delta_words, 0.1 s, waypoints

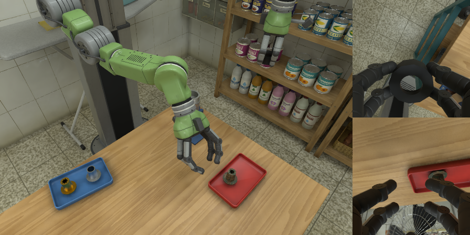R 80 545 380, 36 80 -48, 82 -3 56, 38, tips 18 -27 147, 18 27 147, -18 26 147, -18 -26 147. L 293 399 684, 0 100 0, -34 0 -94, 39, tips 19 27 146, 18 -27 146, -18 -28 146, -18 28 146. Base. Camera 625, 0 70 71, 100 0 0

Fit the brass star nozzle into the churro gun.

R left 77 up 3 near 8 tipaway 4 cw 7 tipleft 1 close 1t500500500i500500500m500500500r500500500 L down 1 near 1 tipaway 0 close 15t499482494i502527490m502528490r502472490 B500500500
